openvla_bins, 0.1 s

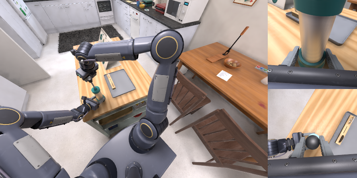R -286 -71 563, -40 34 85, 50 -69 51, 34. L -286 73 755, 39 -43 82, 91 35 -25, 65. Base. Camera 680, 0 -59 -81

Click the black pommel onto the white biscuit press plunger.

128 129 130 128 128 128 58 128 128 128 128 128 128 128 128 128 128
